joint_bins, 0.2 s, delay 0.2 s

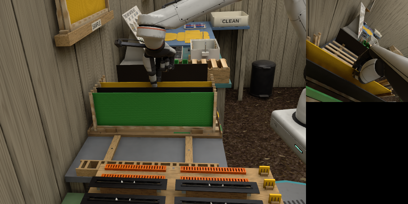R joints 0 26 85 -73 99 83, 637 -164 149, -1 -11 -99, -21 -97 11, 1, tips 21 55 176, 34 76 178, 9 77 177, -14 60 80, -31 59 73. Torso joints 402. Base. Camera 703 847 537, -5 -91 -42, -100 8 -5

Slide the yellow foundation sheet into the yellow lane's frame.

128 128 128 128 128 128 25 128 125 128 128 132 128 128 131 128 128 126 133 127 128 131 128 128 128 128
